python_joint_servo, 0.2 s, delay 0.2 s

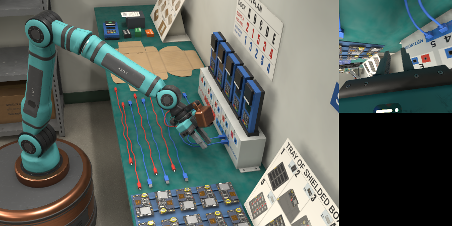R joints 33 8 106 -20 19 26, 734 -465 87, 55 -50 -67, 67 74 1, 27. Base. Camera 306 -1656 1098, 19 80 -57, 98 -21 3
arm.servo_j([0.573, 0.147, 1.841, -0.357, 0.338, 0.453])
arm.gripper.move(0.027)
base.move(0.000, 0.000, 0.000)

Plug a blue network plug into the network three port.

arm.servo_j([0.558, 0.149, 1.854, -0.789, 0.484, 1.053])
